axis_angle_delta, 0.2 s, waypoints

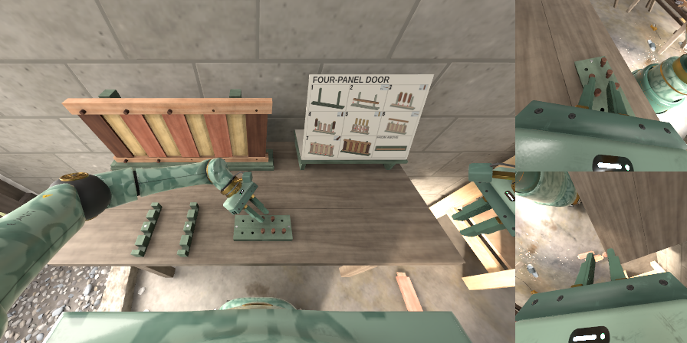R 286 -438 248, 0 0 -100, 98 -19 0, 24. L 389 -16 69, -41 -71 -58, -86 50 0, 22. Base. Head 0 51. Camera 143 0 605, 62 0 -78, 0 -100 0

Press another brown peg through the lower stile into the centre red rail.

right position: 0.0 0.0 0.0
left position: 0.0 0.1 0.0; rotation: 0.47 -0.88 0.03 0.1
base: 0.0 0.0 0.0
head: -0.2 -0.1
